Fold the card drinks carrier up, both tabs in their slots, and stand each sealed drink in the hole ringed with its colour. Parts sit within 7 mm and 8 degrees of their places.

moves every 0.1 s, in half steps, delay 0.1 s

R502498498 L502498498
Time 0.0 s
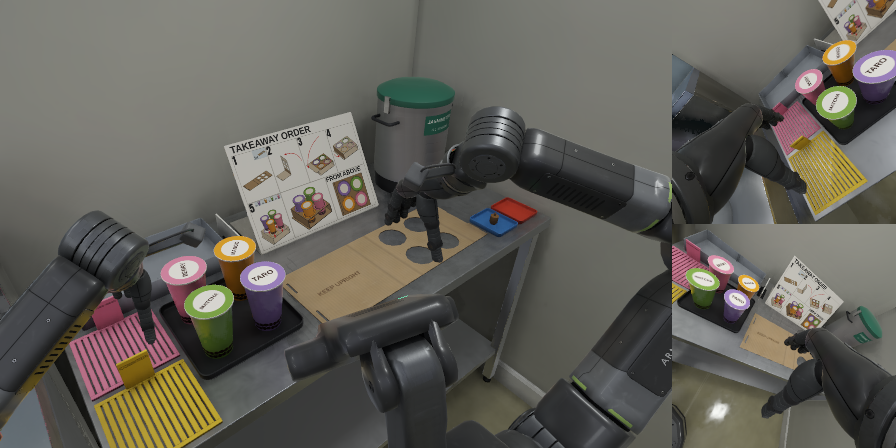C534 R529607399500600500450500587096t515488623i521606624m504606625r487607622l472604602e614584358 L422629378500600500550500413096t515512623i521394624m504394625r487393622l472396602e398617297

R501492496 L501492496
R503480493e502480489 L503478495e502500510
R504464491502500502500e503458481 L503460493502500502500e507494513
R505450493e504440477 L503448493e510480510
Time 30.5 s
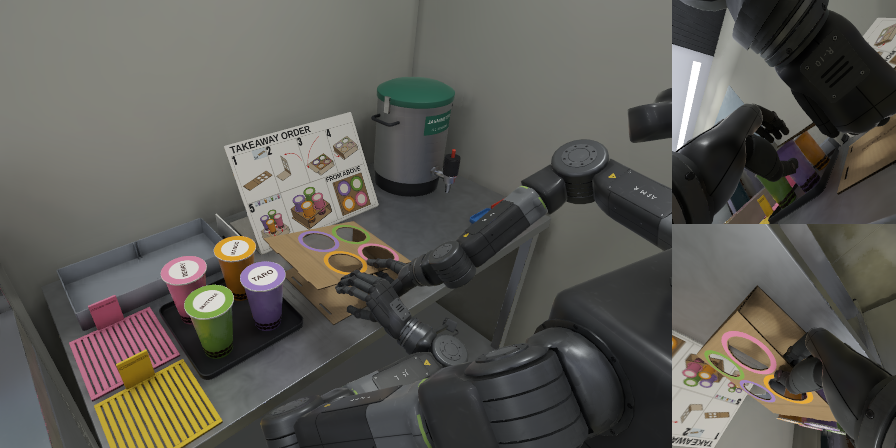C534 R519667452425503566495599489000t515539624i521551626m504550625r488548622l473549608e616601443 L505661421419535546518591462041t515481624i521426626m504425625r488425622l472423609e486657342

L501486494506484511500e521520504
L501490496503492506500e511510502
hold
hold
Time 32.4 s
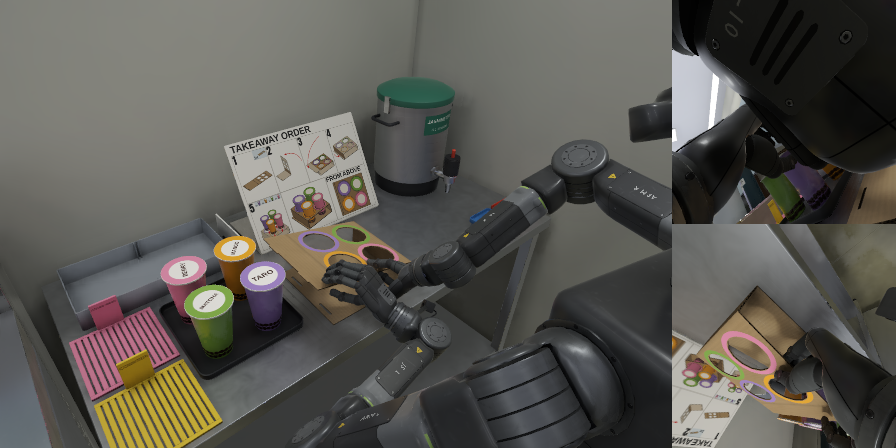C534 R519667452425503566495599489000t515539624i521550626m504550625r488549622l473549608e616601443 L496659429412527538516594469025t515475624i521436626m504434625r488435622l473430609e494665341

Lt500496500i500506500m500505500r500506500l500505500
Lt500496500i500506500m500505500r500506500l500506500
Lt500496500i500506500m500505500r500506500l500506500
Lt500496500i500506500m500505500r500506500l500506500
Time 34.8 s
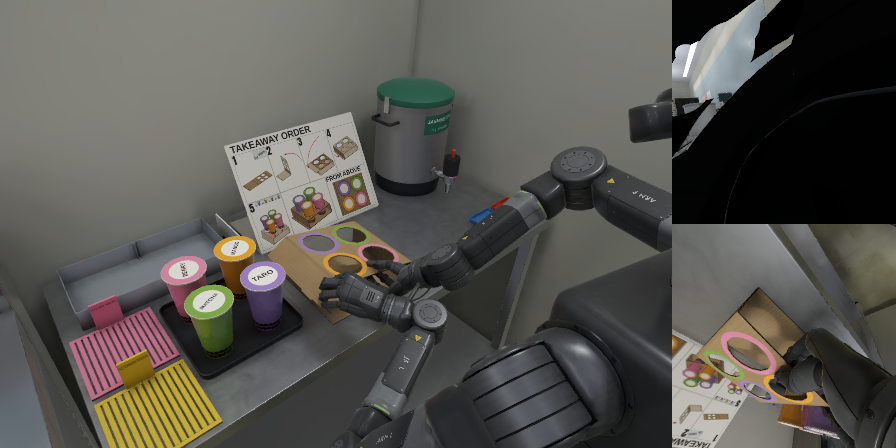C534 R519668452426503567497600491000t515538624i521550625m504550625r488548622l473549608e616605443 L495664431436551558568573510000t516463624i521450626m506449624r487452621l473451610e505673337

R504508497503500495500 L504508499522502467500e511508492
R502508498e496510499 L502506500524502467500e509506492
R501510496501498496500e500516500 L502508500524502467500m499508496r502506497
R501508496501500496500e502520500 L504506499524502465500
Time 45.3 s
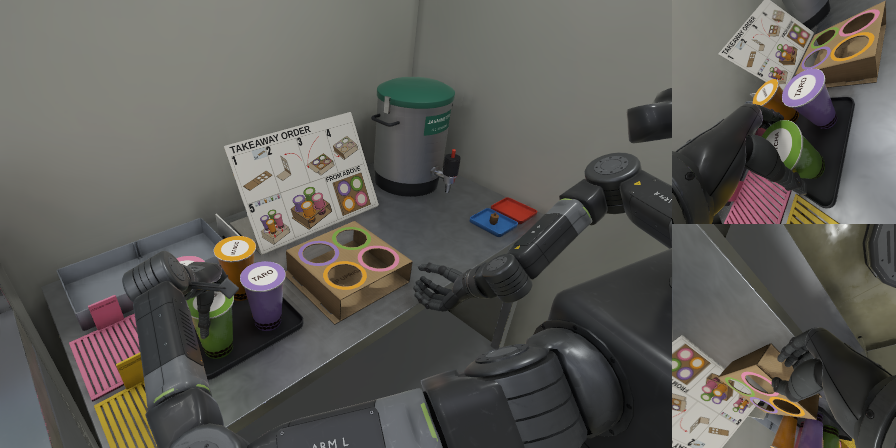C534 R549671449427508567513599503026t515527624i521568625m504567626r488568621l473570609e638610448 L439658410502599514486514402096t515513623i521394624m504394625r487393621l472396602e466625312

hold
Lt503482502i500497499m500514501r500510501
Lt504471503m500518501r499518503
Lt504467503m499516501r497518503
Lt500497500m498510503r497517501
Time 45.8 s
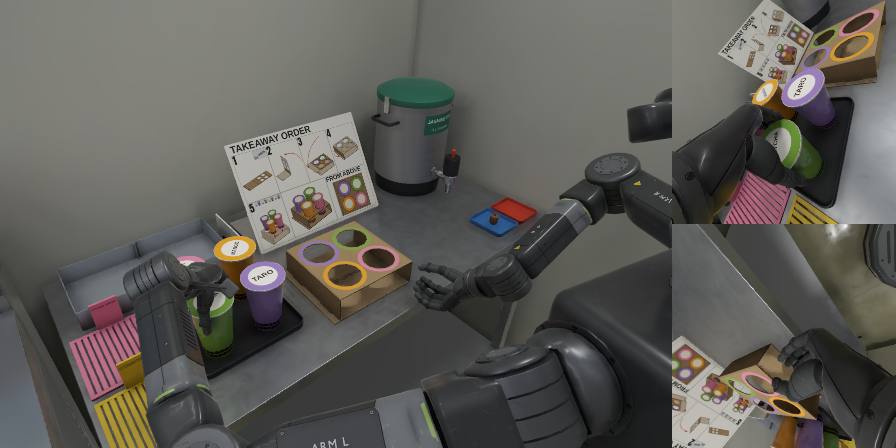C534 R549671449427508567513599503026t515527624i521568625m504567626r488568621l473570609e638610448 L439658410502599514486514402086t518499625i521392623m504404626r487402623l472396602e466625312

Lt500485499m497509503r496518500
Lt499479499m498510503r496518500
Lm499513502r498518499
Lt498481500m501514501r500518499
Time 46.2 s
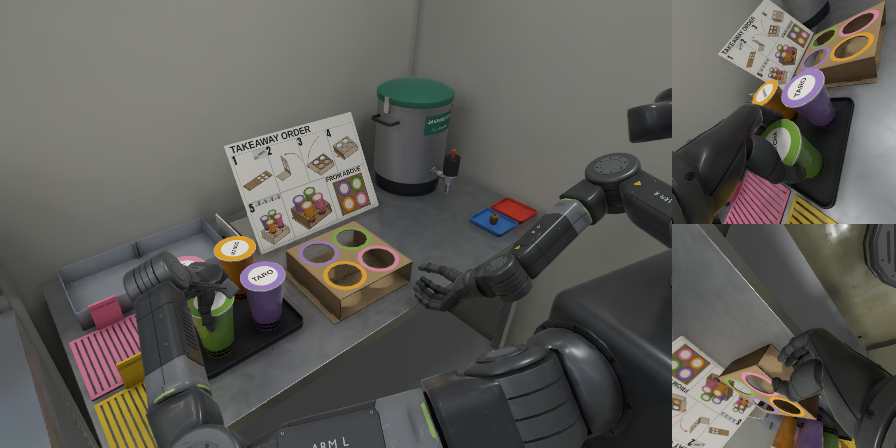C534 R549671449427508567513599503026t515527624i521568625m504567626r488568621l473570609e638610448 L439658410502599514486514402083t522496625i521391623m500406629r481411624l470396603e466625312

Lt496483500r502517499
Lt494482500r502514499
Lt492483500
hold
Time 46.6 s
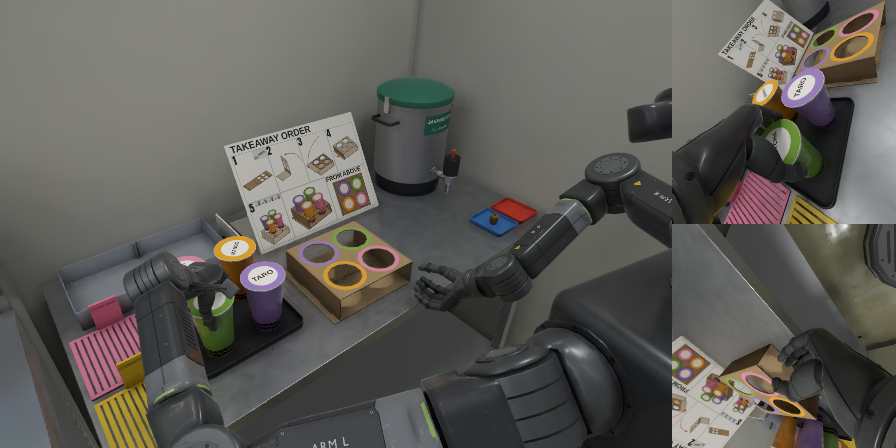C534 R549671449427508567513599503026t515527624i521568625m504567626r488568621l473570609e638610448 L439658410502599514486514402082t524496625i521391623m499407630r479414623l468397603e466625312

hold
L502492498
L502486498
L502470500
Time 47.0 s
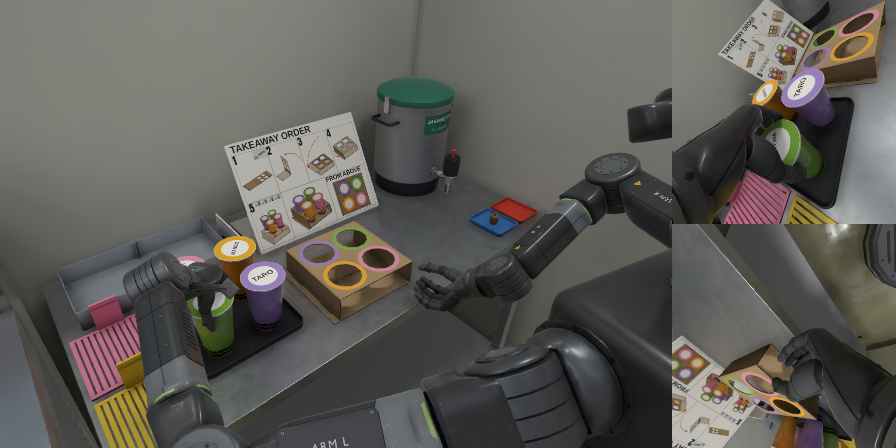C534 R549671449427508567513599503026t515527624i521568625m504567626r488568621l473570609e638610448 L439658410502599514486514402082t522496625i521391623m499407630r479414623l468397603e466625312

L502448500
L504420501
L504398499
L504380499
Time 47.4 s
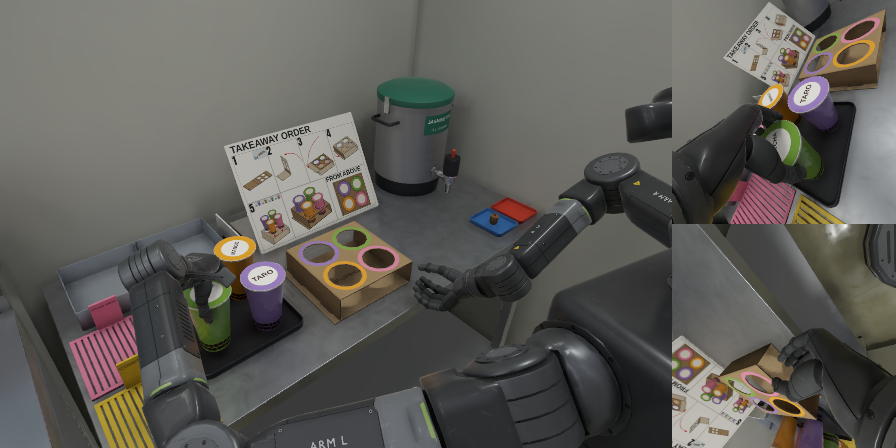C534 R549671449427508567513599503026t515527624i521568625m504567626r488568621l473570609e638610448 L439650410502599514487514402083t522497625i521391623m499408630r479414623l468397603e466623313

L504376499
L509382506e493466540
L519394515
L535418532500500500500
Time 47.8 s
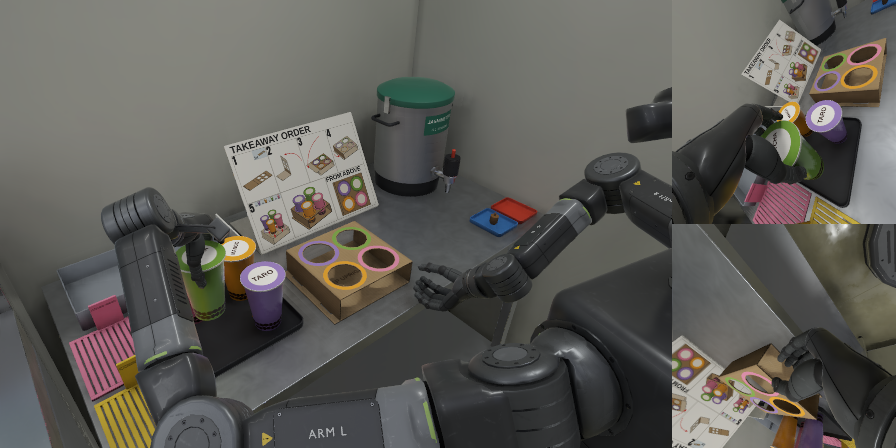C534 R549671449427508567513599503026t515527624i521568625m504567626r488568621l473570609e638610448 L439628411502599514487514402083t522497625i521391623m499408630r479414623l468397603e464617319

L552442549
L568470569
L580484581502500500500
L585494586
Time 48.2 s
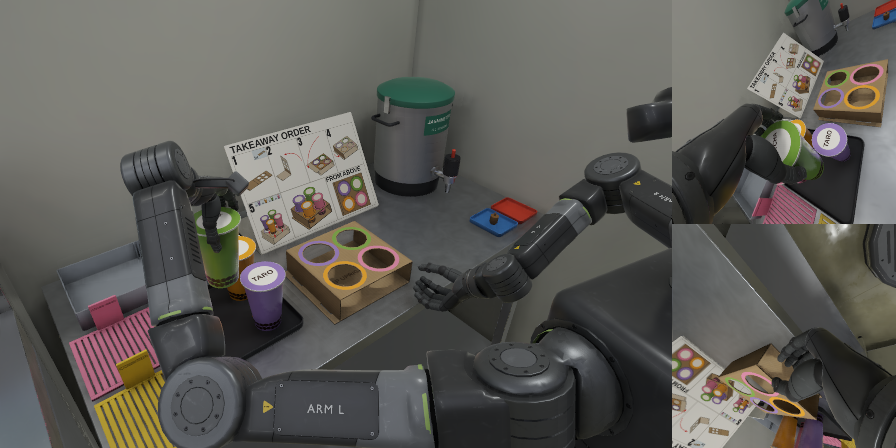C534 R549671449427508567513599503026t515527624i521568625m504567626r488568621l473570609e638610448 L448616420503599514487514402083t522497625i521391623m499408630r479414623l468397603e464614330

L585492584
L585494584
L585498584
L585506584e525500569
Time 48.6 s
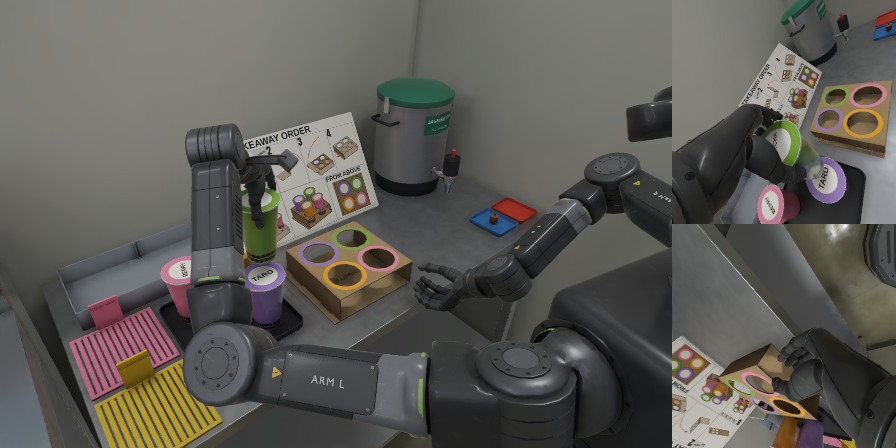C534 R549671449427508567513599503026t515527624i521568625m504567626r488568621l473570609e638610448 L465616437503599514487514402083t522497625i521391623m499408630r479414623l468397603e467615344

L584516582e527502566
L580526579502500500500e530508562
L578536579
L578540579
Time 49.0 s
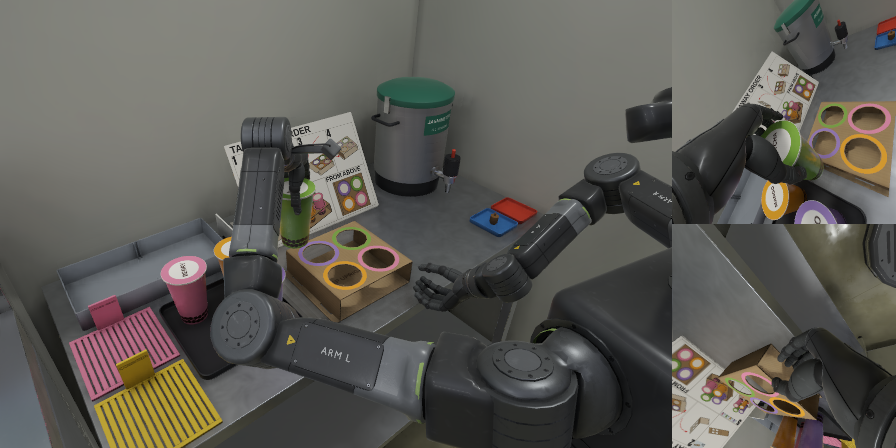C534 R549671449427508567513599503026t515527624i521568625m504567626r488568621l473570609e638610448 L481620454503599514487514402083t522497625i521391623m499408630r479414623l468397603e473616358

L577542577
L579542577502500500500
L577542577
L572540572
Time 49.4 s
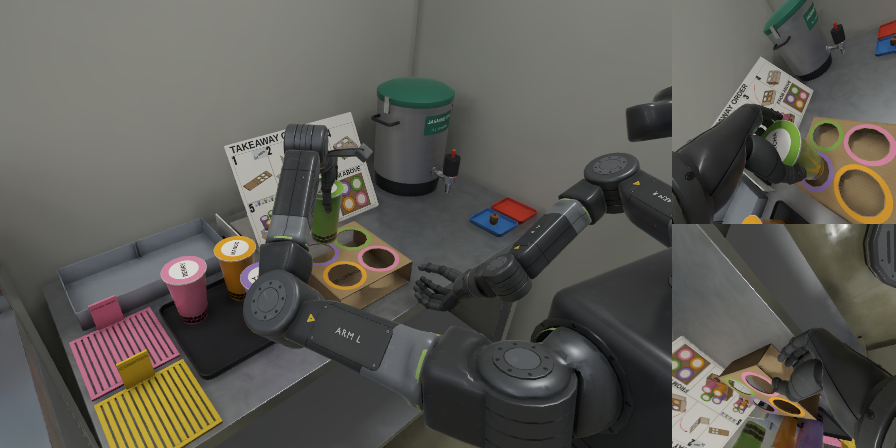C534 R549671449427508567513599503026t515527624i521568625m504567626r488568621l473570609e638610448 L496629470504599514487515402083t522497625i521391623m499408630r479414623l468397603e481619370

L565534565
L550524548
L536514532
L519504515
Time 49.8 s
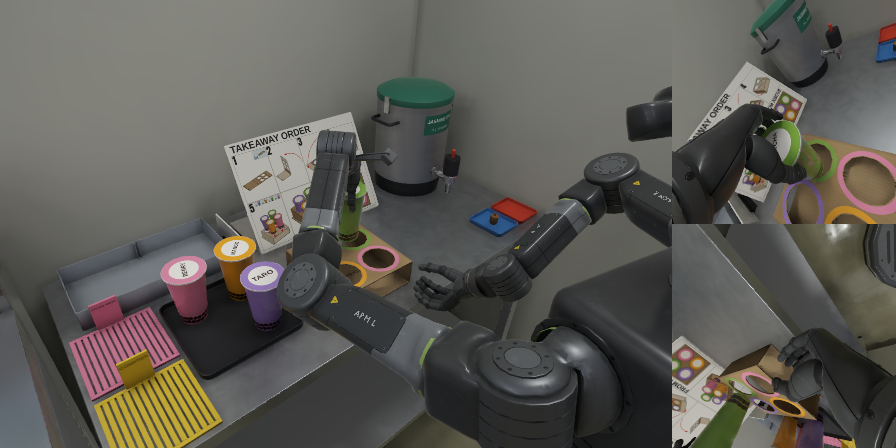C534 R549671449427508567513599503026t515527624i521568625m504567626r488568621l473570609e638610448 L509638484504599514487515402083t522497625i521391623m499408630r479414623l468397603e492621381

hold
L500492498
hold
hold
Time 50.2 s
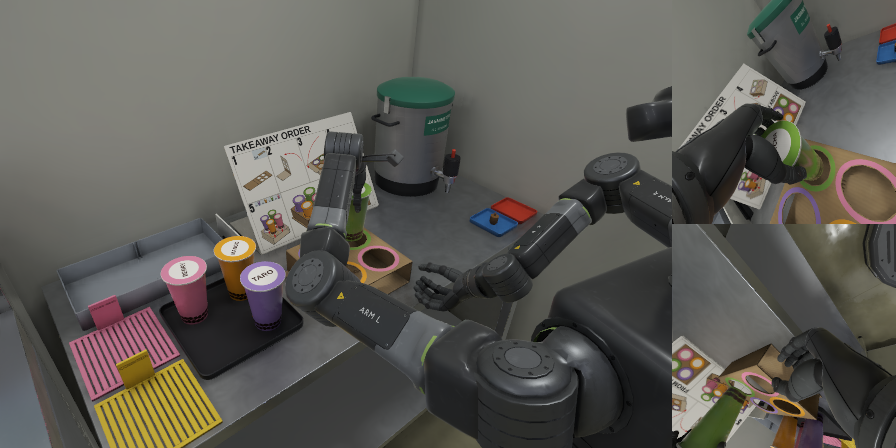C534 R549671449427508567513599503026t515527624i521568625m504567626r488568621l473570609e638610448 L511639486504599515487515402083t522497625i521391623m499408630r479414623l468397603e494621382

hold
L504514497
L504538497
L504564497500500500500
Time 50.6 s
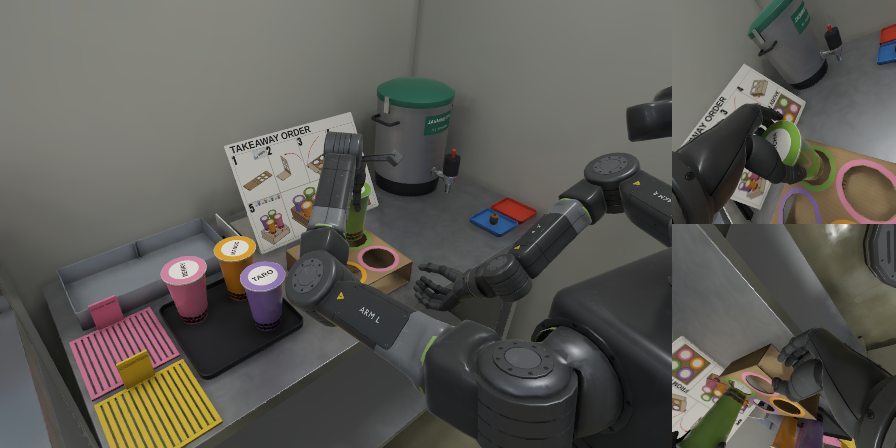C534 R549671449427508567513599503026t515527624i521568625m504567626r488568621l473570609e638610448 L511640486504599515487516402083t522497625i521391623m499408630r479414623l468397603e494622382

L502572498e502534489
L502562498e500528492
L502542498e501518494
L502524498
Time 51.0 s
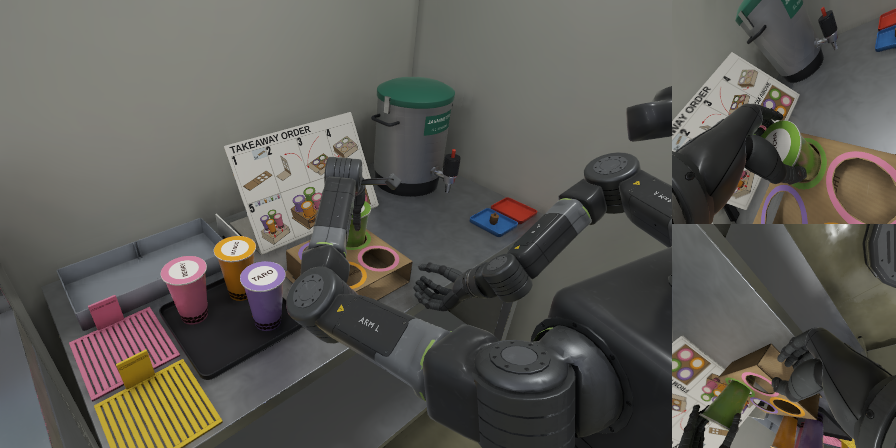C534 R549671449427508567513599503026t515527624i521568625m504567626r488568621l473570609e638610448 L511654486504599515487515402083t522497625i521391623m499408630r479414623l468397603e494628380

L502514498
L502506498
L502500498
hold
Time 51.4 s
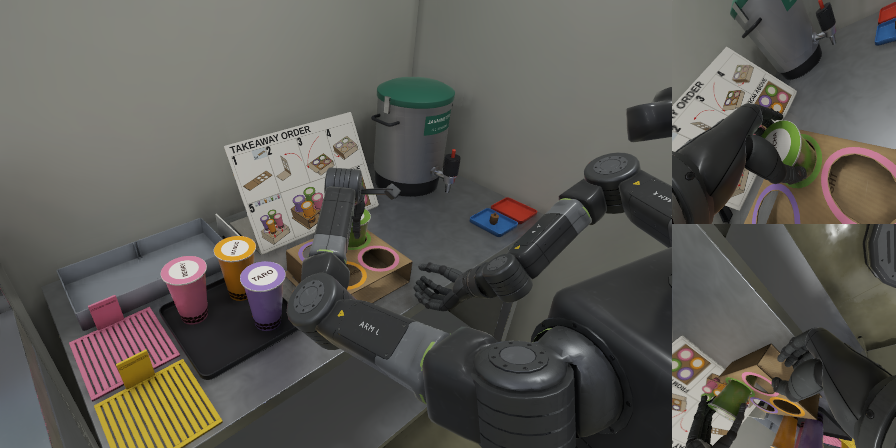C534 R549671449427508567513599503026t515527624i521568625m504567626r488568621l473570609e638610448 L511658486504599515487516402083t522497625i521391623m499408630r479414623l468397603e494630379

hold
L502500498t497491500m501506500r501506500l502499500
L502498498t500501500m500501500r500500501l499500500
Lm500501500r500499500
L500498498t500501500m500501500r500498500
Lt500501500m500501500r500498500
L497492496t499501500r499498500
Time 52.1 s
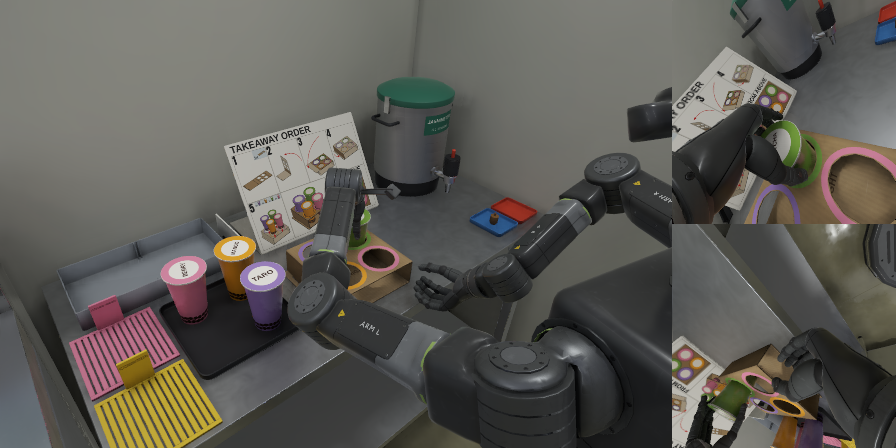C534 R549671449427508567513599503026t515527624i521568625m504567626r488568621l473570609e638610448 L511658486504599515487516402087t522500624i521391623m499407630r479412623l466398604e494630380

L499476496t497510500i500501501m502495499r501489499l502498499
L497454496t494513498i500502501m503490497r504482498l504498499
L491428494t492513496i500502501m503487495r503486498l504498499
L475416484t495505498m504489495r505492499l504498499
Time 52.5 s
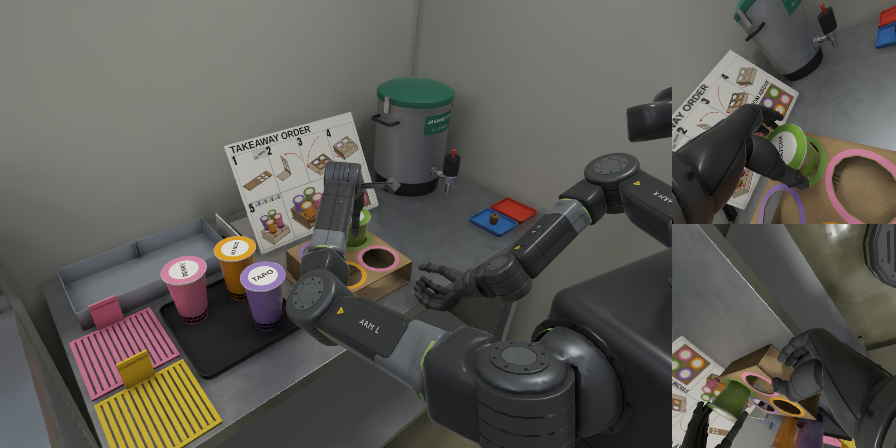C534 R549671449427508567513599503026t515527624i521568625m504567626r488568621l473570609e638610448 L510653486504599515487516402096t518512623i521392623m502399628r482398623l469397603e494629380

L443436468t498500500m502495498r504497500
L414470455t502498501i500501500m501500500r502498500
L394492446498500500500t501498501r502499500
L394498445
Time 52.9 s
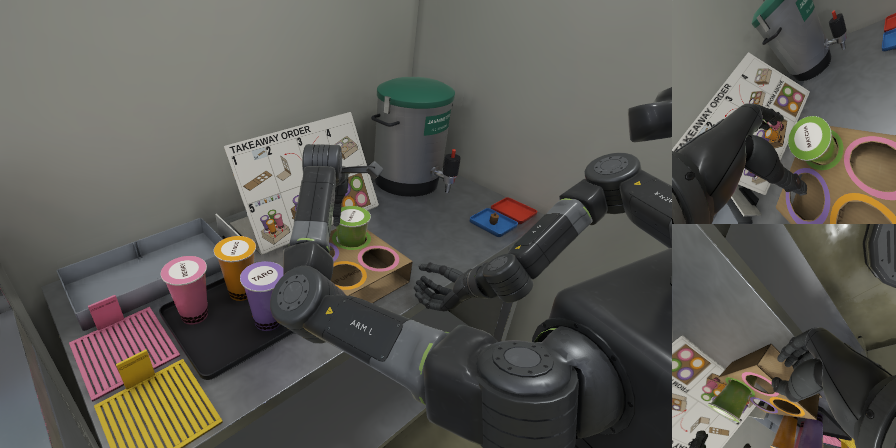C534 R549671449427508567513599503026t515527624i521568625m504567626r488568621l473570609e638610448 L498643479504599515487516402096t516513623i521394624m504393625r486393622l472396603e488624376

L396498444r502500500
L398496446e463490454
L396496444498500502500
L396496446
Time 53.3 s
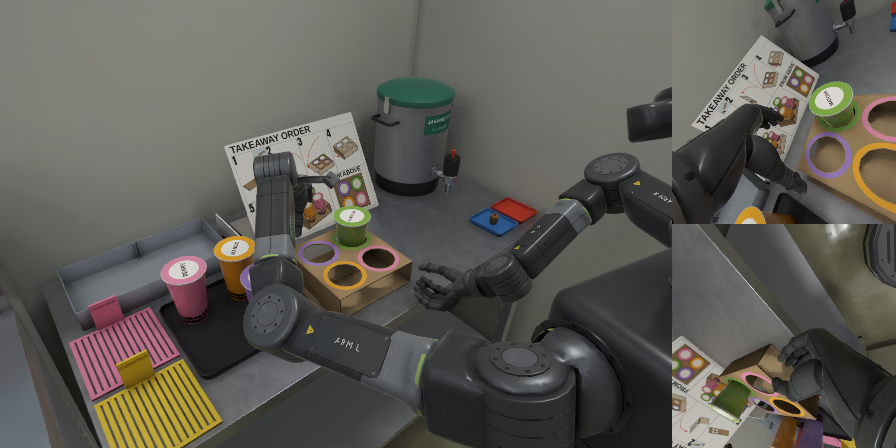C534 R549671449427508567513599503026t515527624i521568625m504567626r488568621l473570609e638610448 L476643469504599515487515402096t516512623i521394624m504394625r487393622l472396603e480624367

L398496446
L398496446498500502500
L401496447
L412500453
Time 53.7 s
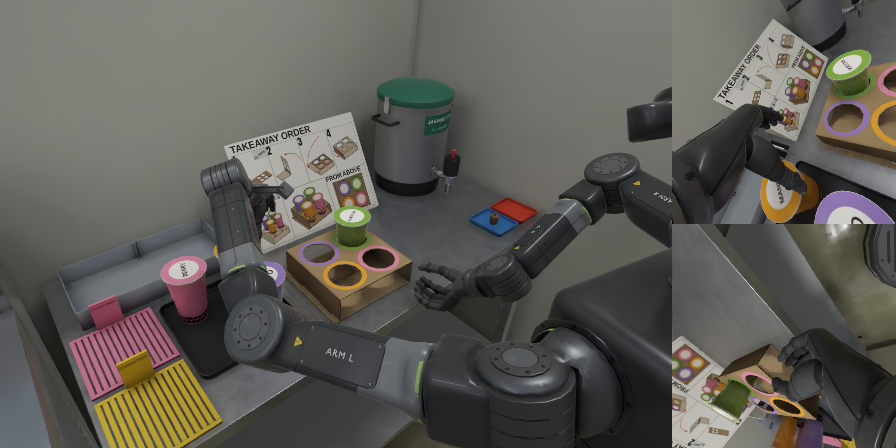C534 R549671449427508567513599503026t515527624i521568625m504567626r488568621l473570609e638610448 L455643458503599514486514402096t516512623i521394624m504394625r488393622l472396603e475621360

L439512467
L472522483
L493518495
hold
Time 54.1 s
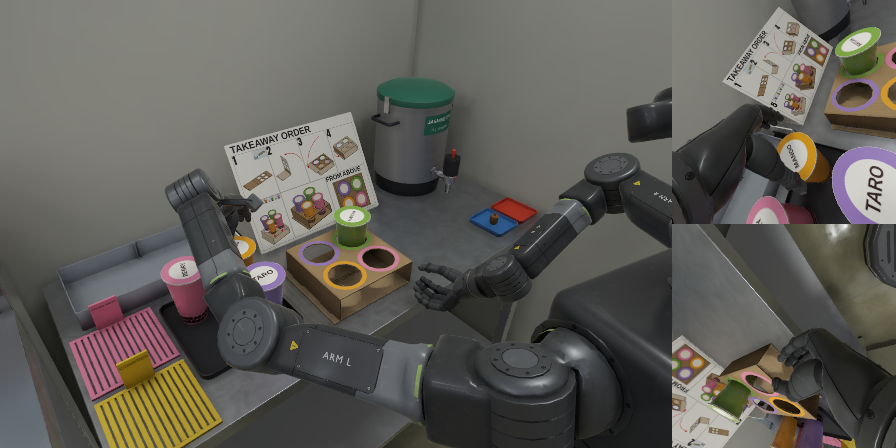C534 R549671449427508567513599503026t515527624i521568625m504567626r488568621l473570609e638610448 L444646452503599514486514402096t516512623i521394624m504394625r488393622l472396603e474620358

hold
hold
hold
L504510497500500502500
L503524495
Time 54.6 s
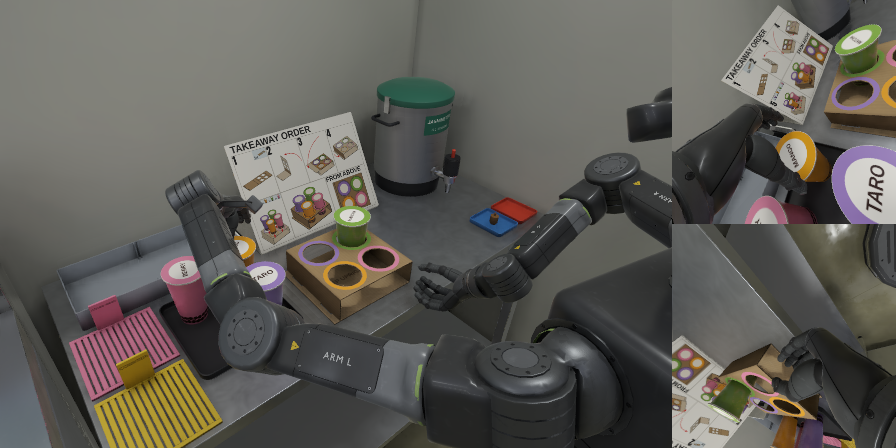C534 R549671449427508567513599503026t515527624i521568625m504567626r488568621l473570609e638610448 L444646453502599514486514402096t516512623i521394624m504394625r488393622l472396603e474620358

L503542495
L502546498
L502542500
L504530499
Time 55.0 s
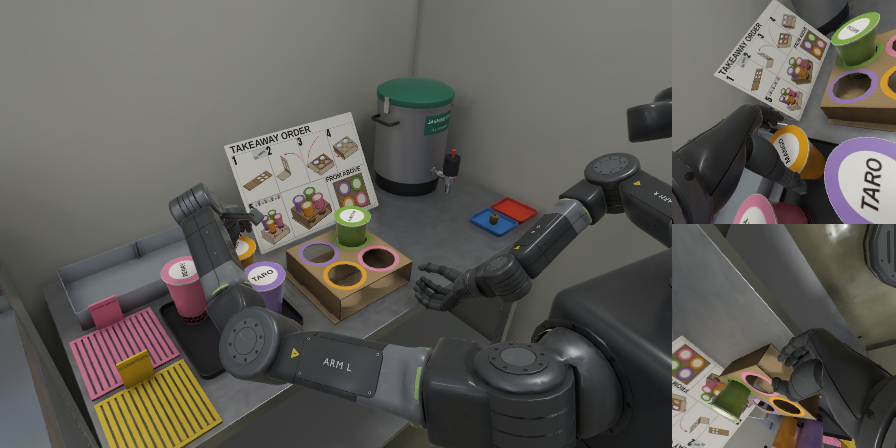C534 R549671449427508567513599503026t515527624i521568625m504567626r488568621l473570609e638610448 L444654452502599514486514402096t516512623i521394624m504394625r488393622l472396603e474624356

L504512499
hold
hold
hold
Lt501494501i500498499m500507500r500504500
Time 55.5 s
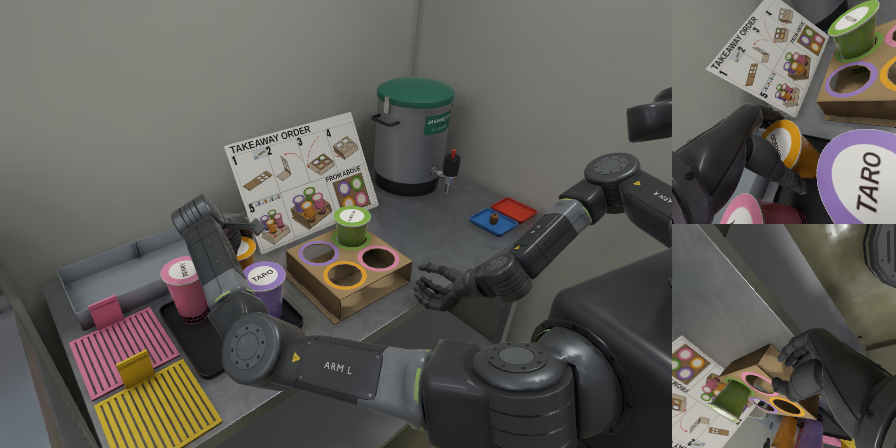C534 R549671449427508567513599503026t515527624i521568625m504567626r488568621l473570609e638610448 L444658452502599514486514402096t516512623i521394624m504394625r488393622l472396603e474626356

Lt502484502i500498500m500518501r499513502
Lt503471503i500499500m499518501r498518503
Lt502479503m498510503r496518502
Lt501490500i500499500m497508504r497518500
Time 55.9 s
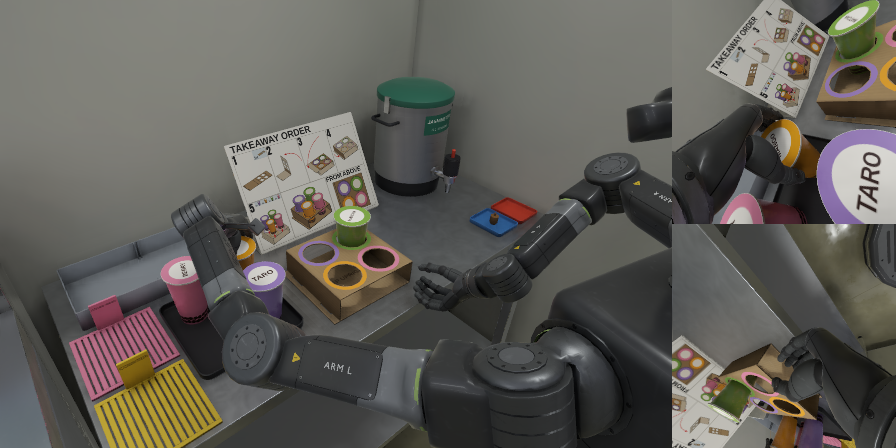C534 R549671449427508567513599503026t515527624i521568625m504567626r488568621l473570609e638610448 L444658452502599514486514402085t519498625i521392623m503405626r486405624l472396603e474626356

Lt501477499m497508503r497518500
L502498500t500471499m499510503r498518500
Lt499473500m500511502r499518499
Lt495477500m502513501r501518499
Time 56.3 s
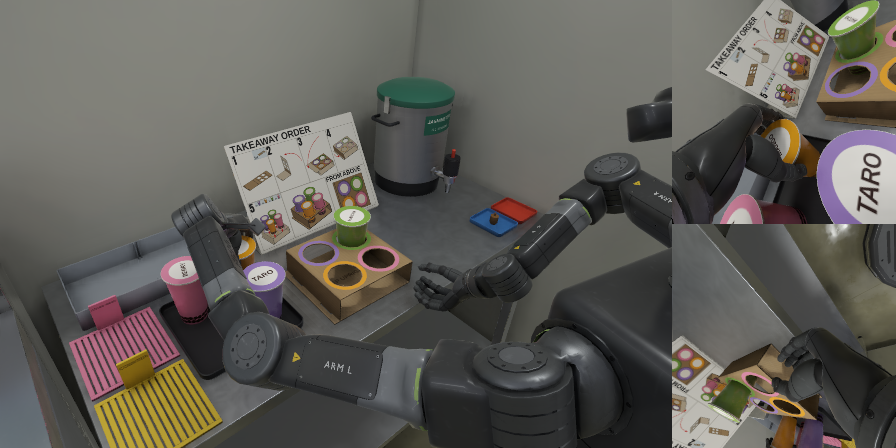C534 R549671449427508567513599503026t515527624i521568625m504567626r488568621l473570609e638610448 L444658452502599514486514402080t524493625i521392623m499404630r480410624l469397603e475626356

Lt492480500m502515501r503518499
Lt491480499i500498499m503514500r503516500
Lt490480500
hold
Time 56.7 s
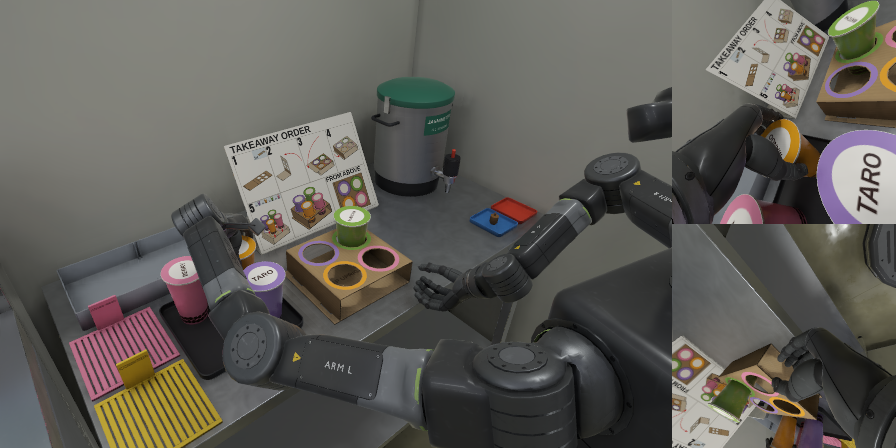C534 R549671449427508567513599503026t515527624i521568625m504567626r488568621l473570609e638610448 L444658452502599514486514402080t525494625i521392623m499406630r480411624l468397603e475626356

L502496498
L502492498
L502480498
L504464499
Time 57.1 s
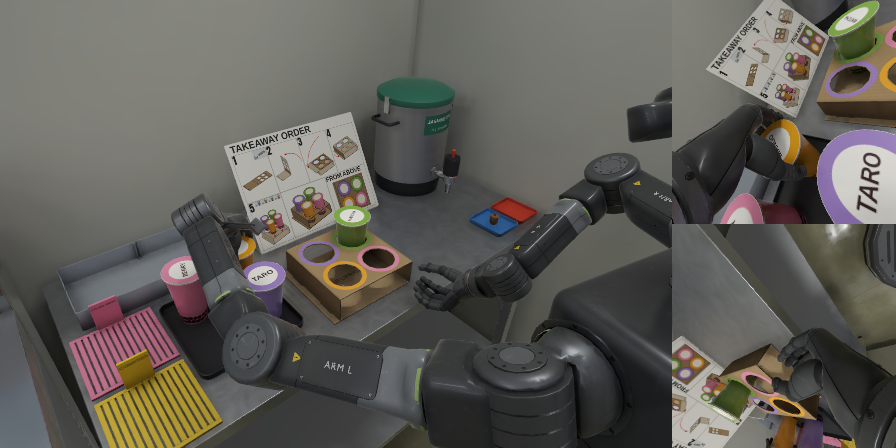C534 R549671449427508567513599503026t515527624i521568625m504567626r488568621l473570609e638610448 L444658452502599514486514402081t522495626i521392623m500406630r480410624l468397603e474626356

L506440501
L508422500e493462505
L519414503
L536422509
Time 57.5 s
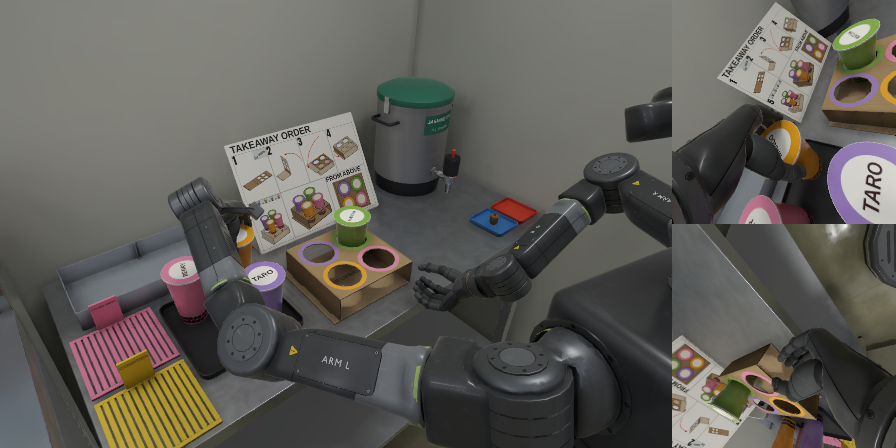C534 R549671449427508567513599503026t515527624i521568625m504567626r488568621l473570609e638610448 L444647452502599514486514402081t522496626i521392623m500406630r480410624l468397603e474622356

L565444520
L589466530502500500500
L606480533
L611488530502500498500
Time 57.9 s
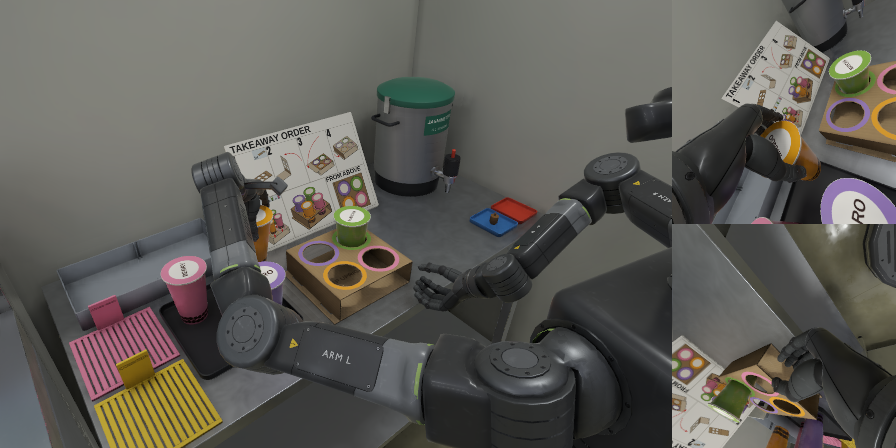C534 R549671449427508567513599503026t515527624i521568625m504567626r488568621l473570609e638610448 L458638457502599514486514402081t521496626i521392623m500406630r480410624l468397603e473619357

L615494517
L616496501
L615498483e497518484
L609498465e494516477
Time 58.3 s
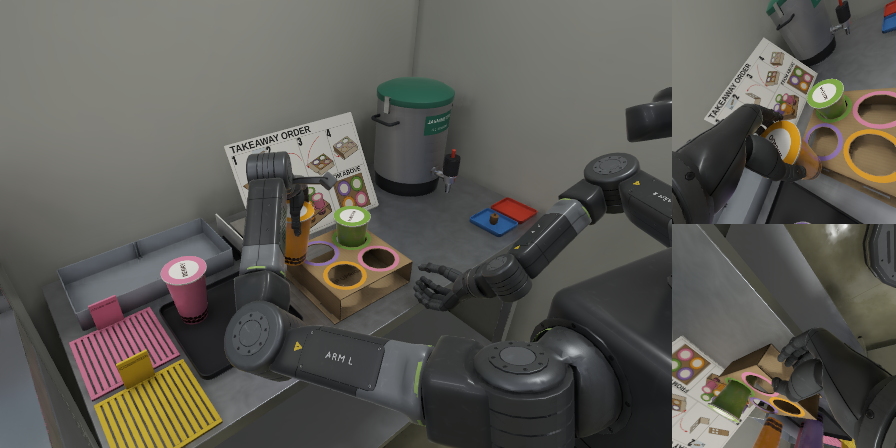C534 R549671449427508567513599503026t515527624i521568625m504567626r488568621l473570609e638610448 L480638460503599515487515402082t521496626i521392623m500406630r480410624l468397603e475624358

L602500457e493516475
L595498456500500498500e496516480
L579498465e498512488
L558496475
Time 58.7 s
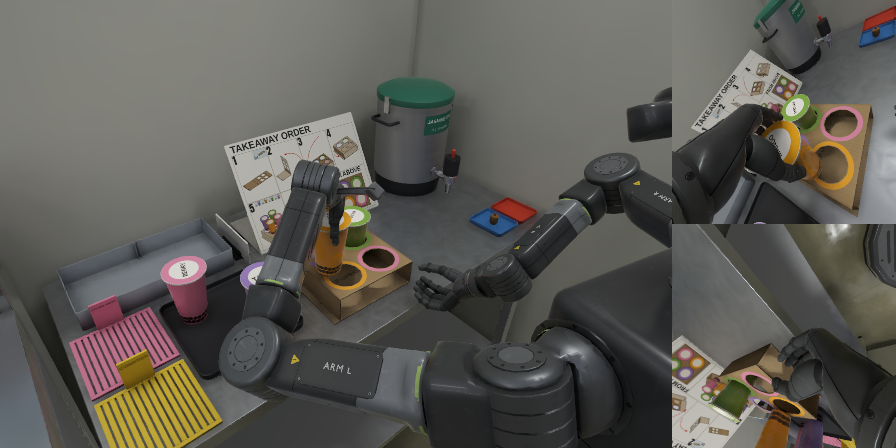C534 R549671449427508567513599503026t515527624i521568625m504567626r488568621l473570609e638610448 L500639452503599515487515402082t521496626i521392623m500406630r480410624l468397603e474627353

L536498483500502500500
L519496490
hold
hold
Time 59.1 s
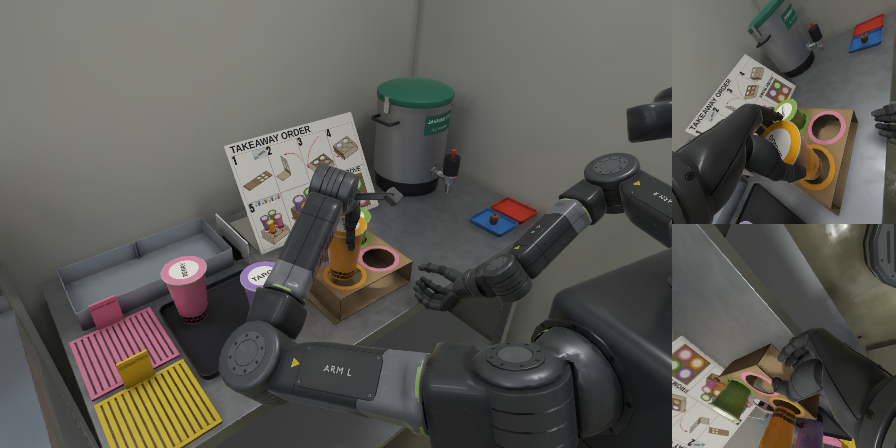C534 R549671449427508567513599503026t515527624i521568625m504567626r488568621l473570609e638610448 L506639449504599515486515402082t521496626i521392623m500406630r480410624l468397603e474628353

hold
L502514500500500500500
L502536500500500498500
L502562500
L502568500
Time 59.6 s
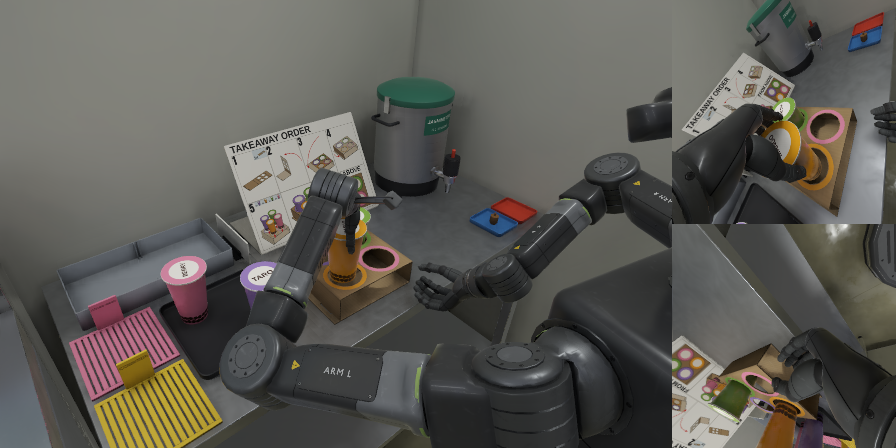C534 R549671449427508567513599503026t515527624i521568625m504567626r488568621l473570609e638610448 L506643449505599515486515402082t521496626i521392623m500406630r480410624l468397603e474630352

L502560498
L502542498
L502524498
L504516497
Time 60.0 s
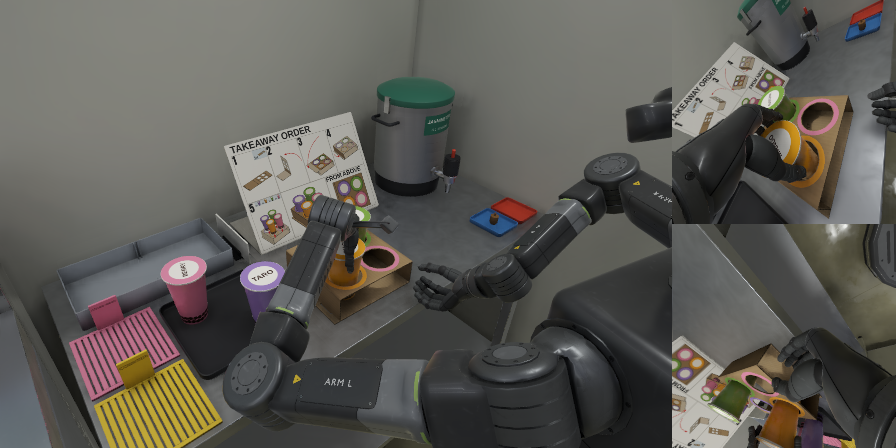C534 R549671449427508567513599503026t515527624i521568625m504567626r488568621l473570609e638610448 L506656449505599515487515402082t521496626i521392623m500406630r480410624l468397603e475636348

L502506500
hold
hold
L504500499t495484500i500499500m501509500r501510500l502499499
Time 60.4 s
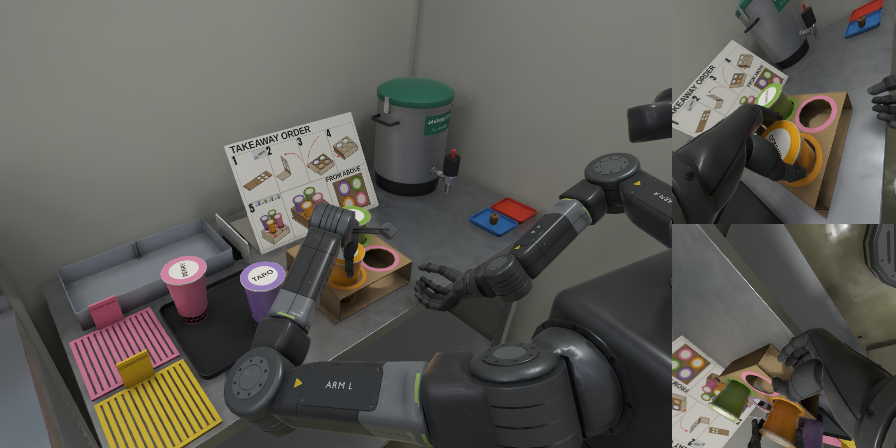C534 R549671449427508567513599503026t515527624i521568625m504567626r488568621l473570609e638610448 L506658449505599515487515402082t521496626i521392623m500406630r480410624l468397603e475637348

Lt498495500m500503500r501504500l501500500
L502498500t500501500i500501500m500500501r500499500l500499500
Lt500501500i500501500m500500501l500498499
L500498500t500501501m500501500r499498500l501497498
L500494500t500501501i500499500r499498501l501498499
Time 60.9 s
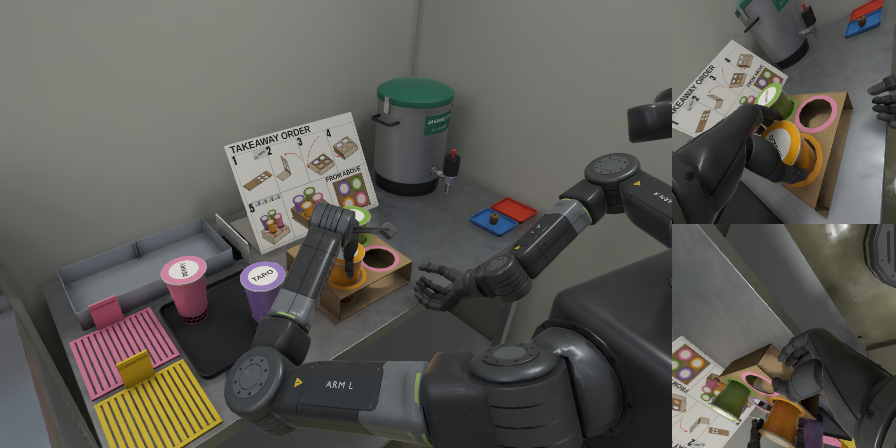C534 R549671449427508567513599503026t515527624i521568625m504567626r488568621l473570609e638610448 L506658449505599515487515402086t522499625i521392623m499404630r480408624l467397603e475637348

L500478500t500502501r499497501
L498456500m501502500
L489426498m501503500
L474414493t499496501
